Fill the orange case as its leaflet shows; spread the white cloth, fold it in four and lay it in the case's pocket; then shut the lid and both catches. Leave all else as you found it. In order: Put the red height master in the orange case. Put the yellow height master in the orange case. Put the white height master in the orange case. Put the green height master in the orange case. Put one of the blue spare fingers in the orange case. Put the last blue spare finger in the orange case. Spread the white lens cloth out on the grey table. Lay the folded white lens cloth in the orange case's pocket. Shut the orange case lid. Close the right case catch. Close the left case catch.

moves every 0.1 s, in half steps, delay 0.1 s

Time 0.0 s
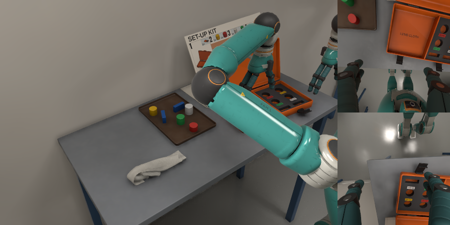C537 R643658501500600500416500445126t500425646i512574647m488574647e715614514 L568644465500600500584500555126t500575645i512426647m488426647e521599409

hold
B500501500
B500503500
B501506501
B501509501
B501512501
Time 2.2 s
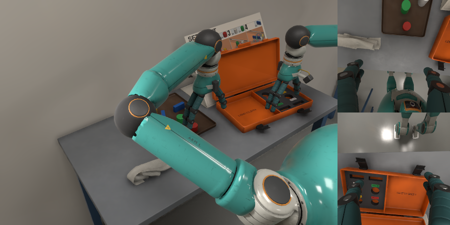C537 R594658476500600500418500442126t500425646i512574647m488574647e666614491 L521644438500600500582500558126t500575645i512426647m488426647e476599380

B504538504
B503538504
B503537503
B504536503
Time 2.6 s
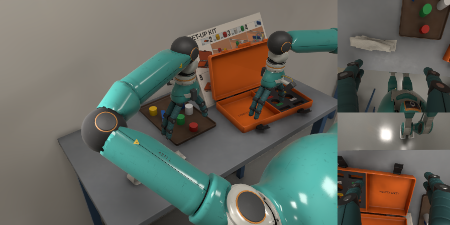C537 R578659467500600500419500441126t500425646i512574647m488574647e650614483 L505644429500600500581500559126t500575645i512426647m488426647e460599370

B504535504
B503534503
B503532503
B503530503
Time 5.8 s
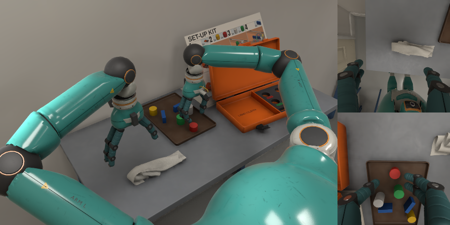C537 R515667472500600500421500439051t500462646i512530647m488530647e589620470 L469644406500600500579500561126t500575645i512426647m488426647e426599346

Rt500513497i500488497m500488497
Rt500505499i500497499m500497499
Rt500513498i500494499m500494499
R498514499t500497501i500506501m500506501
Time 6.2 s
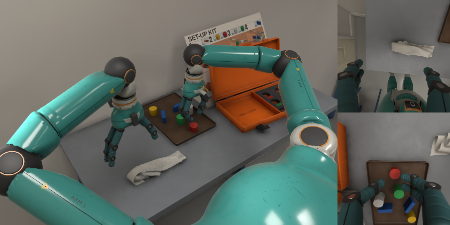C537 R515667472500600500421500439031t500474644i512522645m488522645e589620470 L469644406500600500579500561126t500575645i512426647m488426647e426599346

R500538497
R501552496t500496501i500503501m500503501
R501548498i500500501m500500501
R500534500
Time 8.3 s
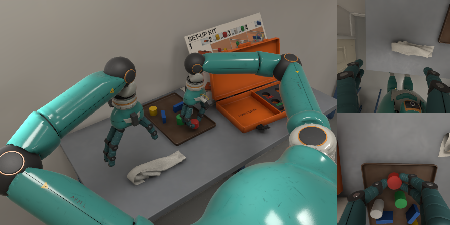C537 R517670472500600500421500439022t500480645i512519646m488519646e591622471 L469644406500600500579500561126t500575645i512426647m488426647e426599346

R568458542i500483494e560480488
R581482549e571484484
R584494552500502500500
R584498552
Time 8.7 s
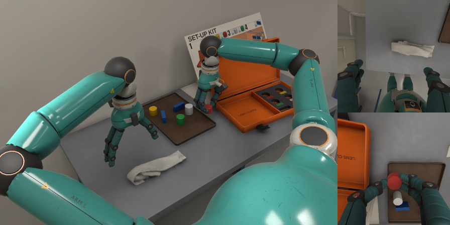C537 R532665481499600500421499439022t500480645i512519646m488519646e602619468 L469644406500600500580500561126t500575645i512426647m488426647e426599346

R584498552
R584498552
R584498552
R584500552501502498500
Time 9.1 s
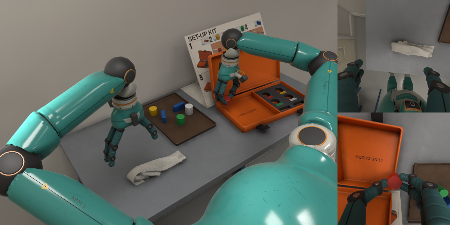C537 R553664494499600500420499440022t500480645i512519646m488519646e619619462 L469644406500600500579500561126t500575645i512426647m488426647e426599346

R584502552
R584504552
R584504552500502500500
R583504553
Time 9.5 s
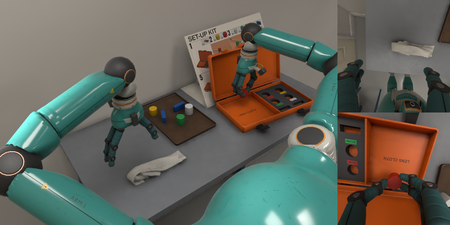C537 R569665504500600500420500441022t500480645i512519646m488519646e626619458 L469644406500600500579500561126t500575645i512426647m488426647e426599346

R583506553
R582508550
R577514547
R558530537
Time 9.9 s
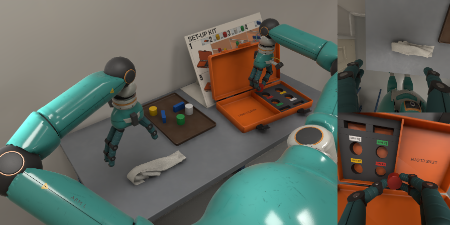C537 R588666515500600499419499441022t500480645i512519646m488519646e631618455 L469644406500600500579500561126t500575645i512426647m488426647e426599346

R536540522
R515528509
R503510502
hold
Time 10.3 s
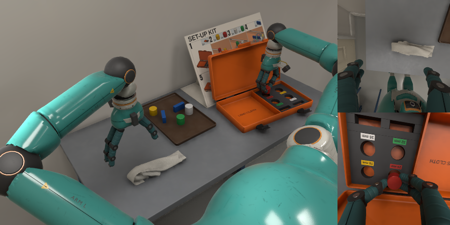C537 R595673519500600500419500441022t500480645i512519646m488519646e632619454 L469644406500600500579500561126t500575645i512426647m488426647e426599346

hold
hold
R500500500500502500500
R498498499
hold
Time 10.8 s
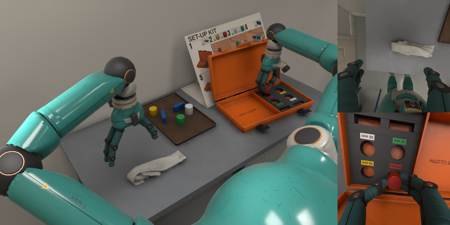C537 R595673519500600500419500442022t500480645i512519646m488519646e632619454 L469644406500600500579500561126t500575645i512426647m488426647e426599346

hold
hold
R501504498500500503500
R504510495499500504500
R505512496
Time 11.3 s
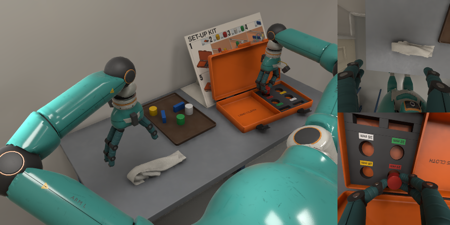C537 R595673519499600500419499442022t500480645i512519646m488519646e632619454 L469644406500600500579500561126t500575645i512426647m488426647e426599346

R503514500
R500516500
R498514499
R500508500
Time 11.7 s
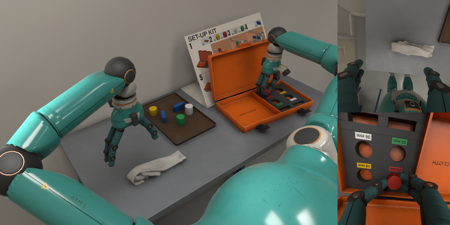C537 R595676518498600500419498442022t500480645i512519646m488519646e633619454 L469644406500600500579500561126t500575645i512426647m488426647e426599346

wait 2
Rt500520492
hold
Rt500510496i500491497m500491497
Rt500501500i500499500m500499500
Rt500499500i500501500m500501500
Rt500498500i500503500m500503500
Rt500497500
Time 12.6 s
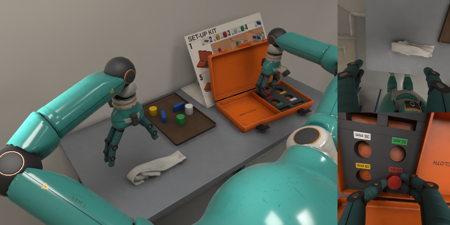C537 R595677518498600500419498442026t500478645i512521647m488521647e633619454 L469644405500600500579500561126t500575645i512426647m488426647e426599346

Rm500502500
Ri500501500
Rt500498500
R492482497t500493500i500505500m500505500
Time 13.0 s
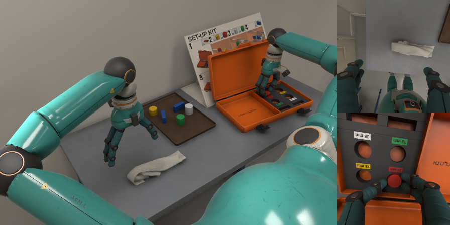C537 R595677518498600500419498442029t500476645i512523647m488523647e633619454 L469644405500600500579500561126t500575645i512426647m488426647e426599346

R479446491t500492501
R455434480503502500500t500496501
R426452471503506500500
R408472465503506500500t500501500e474496518
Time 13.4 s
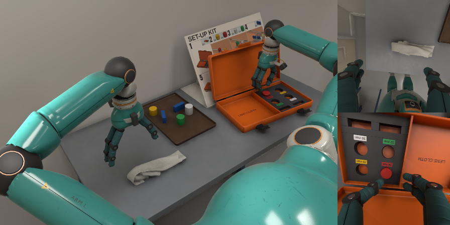C537 R588667515498600501418499443040t500470646i512528647m488527647e632619454 L469644405500600500579500561126t500575645i512426647m488426647e426599346

R401486462503506500500e469498521
R399490461502506501500e465502523
R402494460502506501500e458500526
R401494462502506501500
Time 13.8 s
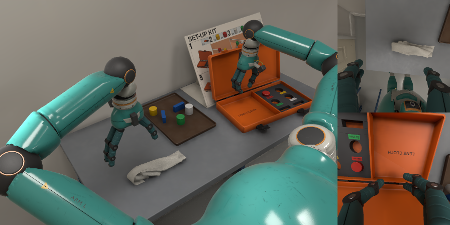C537 R566663507498600503415500447040t500471646i512528647m488528647e625619459 L469644406500600500579500561126t500575645i512426647m488426647e426599346

R401496462502508501500
R401496465502506501500
R400496466502504501500
R398496472500504503500
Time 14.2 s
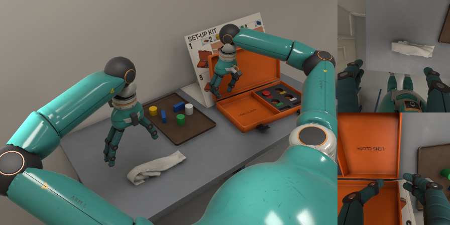C537 R544663499498600505413501451040t500471646i512528647m488528647e613619465 L469644406500600500579500561126t500575645i512426647m488426647e426599346

R396498478502502504500e419500521
R395502485503498502500e415498515
R395504492503494502500e407504512
R394506500500492503500e401508507
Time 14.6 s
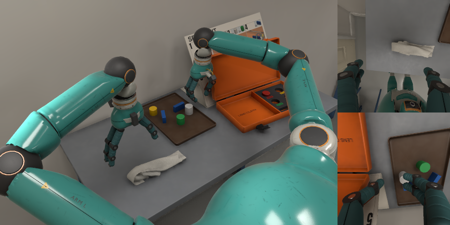C537 R520662495497600507413500451040t500471646i512528647m488528647e595620470 L469644406500600500579500561126t500575645i512426647m488426647e426598346

R395508505500492503500e400502499
R394508507503492502500
R395510505505492504500
R395516505505492504500
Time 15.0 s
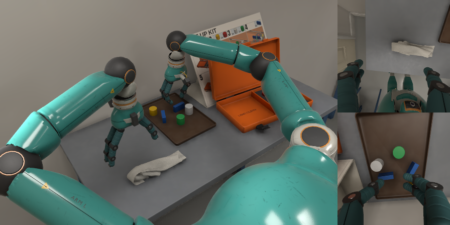C537 R497664496495600507416500446040t500471646i512528647m488528647e572621470 L469644406500600500579500561126t500575645i512426647m488426647e426599346

R398528505506492502500
R422528503506494502500
R465514503
R496502502502498501500
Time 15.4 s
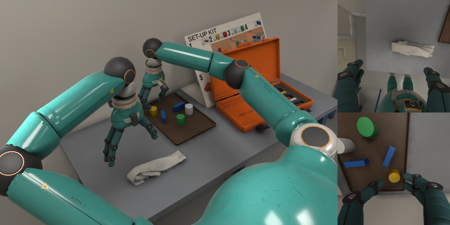C537 R478669497494599510419500442040t500471646i512528647m488528647e551623464 L468644405500600500579500561126t500575645i512426647m488426647e426599346

hold
R500500500
hold
hold
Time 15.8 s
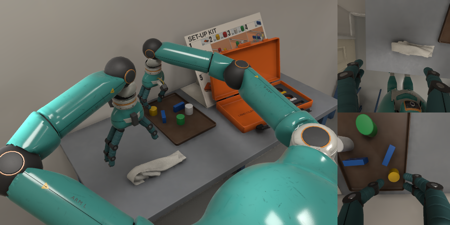C537 R478669497493599510419500441040t500471646i512528647m488528647e550624463 L469644406500600500579500561126t500575645i512426647m488426647e426599346

R498520506t500503499i500498499m500498499
R496538509t500511497i500492498m500492498
R496544509t500504499i500497499m500497499
R498534506t500511497i500491498m500492498
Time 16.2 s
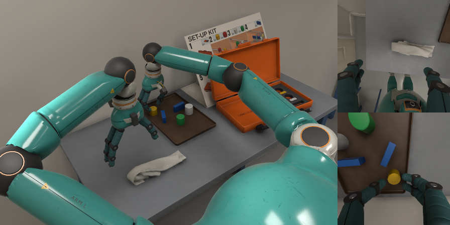C537 R477675498493599510419500441030t500477644i512524645m488524645e549626464 L469644406500600500579500561126t500575645i512426647m488426647e426599346

R499520502t500496501i500502501m500502501
Rt500495502
Rt500493503i500504502m500504502
Rt500502501i500498501m500498501
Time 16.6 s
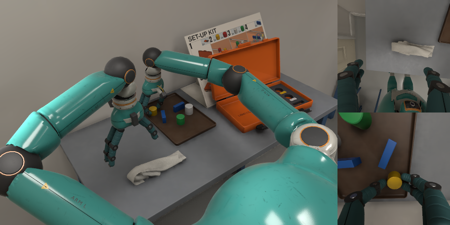C537 R477678499493599510419500441032t500475645i512524646m488524646e549629464 L469644405500600500579500561126t500575645i512426647m488426647e426599346

Rt500505500i500496500m500496500
Rt500506500i500494500m500495500
Rt500502500i500499500m500499500
Rt500509497i500493498m500493498
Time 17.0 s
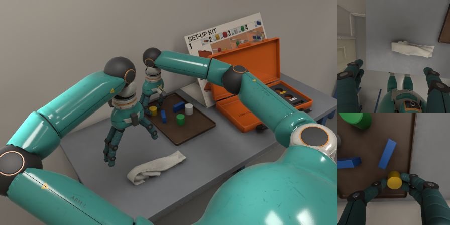C537 R477678499493599510419500441026t500478646i512522647m488521647e549629464 L469644406500600500579500561126t500575645i512426647m488426647e426599346

Rt500520491i500484494m500485494
Rt500526487i500479491m500480492
Rt500524489i500480492m500482493
Rt500518493i500484495m500486496
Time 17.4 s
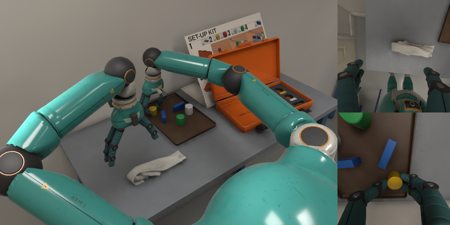C537 R477678499493599510419500441022t500481644i512521646m488519646e549629464 L469644406500600500579500561126t500575645i512426647m488426647e426599346

hold
hold
R508458496t500517493m500486495
R520420493e519454502
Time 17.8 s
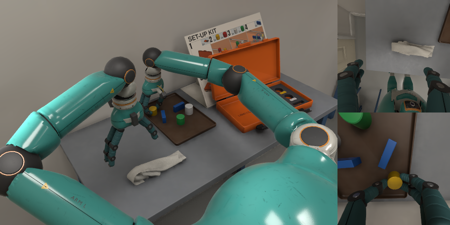C537 R477677499493599510419500441022t500480645i512521646m488519646e549629464 L469644406500600500579500561126t500575645i512426647m488426647e426599346

R552424492
R582450495t500516494i500485495m500487496
R600474498497502498500t500518493i500484494m500486495
R602480498t500521491i500482493m500484494
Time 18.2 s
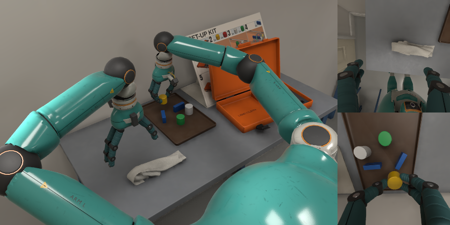C537 R490663497493599510419500442022t500480645i512521646m488519646e561621467 L469644405500600500579500561126t500575645i512426647m488426647e425598346

R602486495t500523490i500480492m500482493
R603490494497500498500t500522490e602492505
R605494495i500481493e600492498
R604494499m500483494e600494491
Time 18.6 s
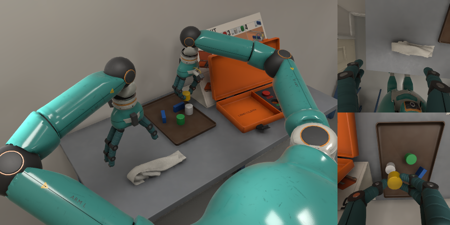C537 R513660496494599509418500442022t500480645i512520646m488519646e583619470 L469644405500600500579500561126t500575645i512426647m488426647e426598346

R603494504
R604498509
R601498517
R599500523497500500500t500519492i500483494m500485495
